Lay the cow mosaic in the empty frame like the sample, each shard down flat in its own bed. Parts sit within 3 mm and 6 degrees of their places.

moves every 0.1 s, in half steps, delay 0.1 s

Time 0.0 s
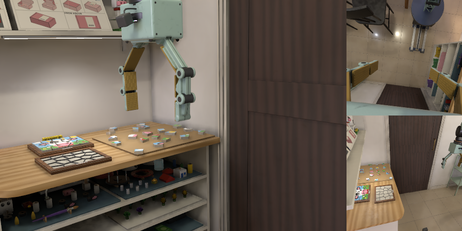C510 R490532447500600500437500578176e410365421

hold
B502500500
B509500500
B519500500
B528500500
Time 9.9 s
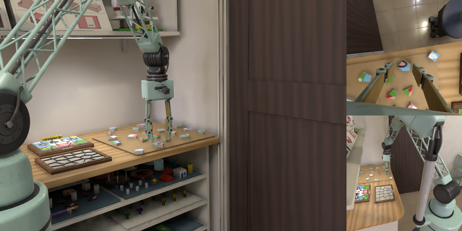C510 R486590629500600500407500463063e448421556

R500512500
R500508500
hold
R500500500500500500460
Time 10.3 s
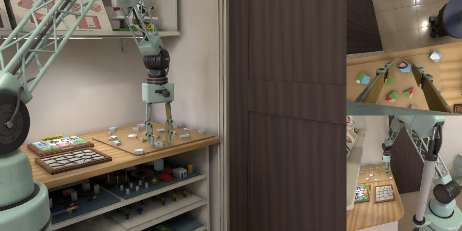C510 R486592629500600500407500463063e448422556

R500500500500500500460
R500500500500500500460
R500500500500500500460
R500502500500500500460
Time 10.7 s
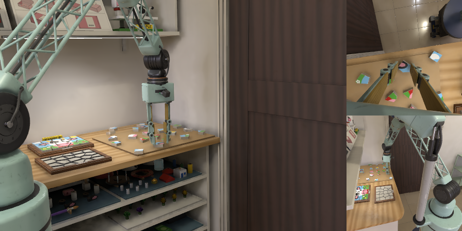C510 R486591629500600500407500463023e448422556

R500504500500500500469
hold
hold
hold
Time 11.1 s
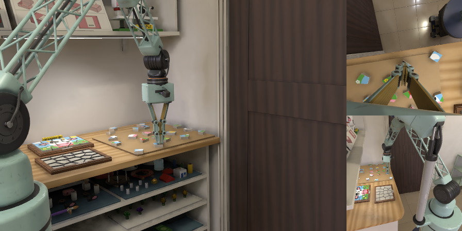C510 R486592629500600500407500463000e448422556

hold
R500488500500500500540
R500478500500500500540
R500472500500500500540
R500476500500500500540
R500484500500500500540
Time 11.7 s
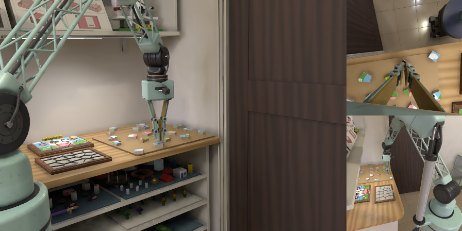C510 R486587629500600500407500463025e447419554

R500494500500500500538
hold
R500500500
hold
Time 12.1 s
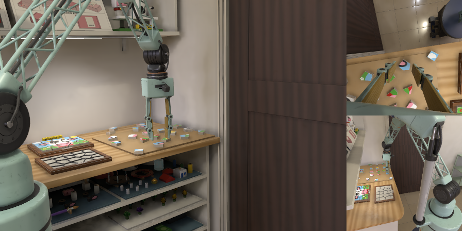C510 R486586629500600500407500463063e447419554

hold
R498520502
R499536504
R499538504
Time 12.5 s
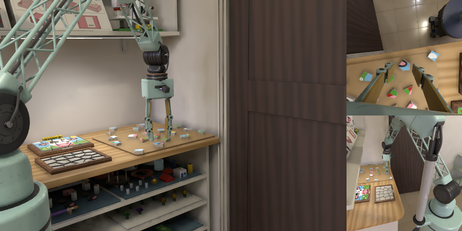C510 R485590629500600500407500463063e448421556

R500522500
R500512500
R500506500
R500502500
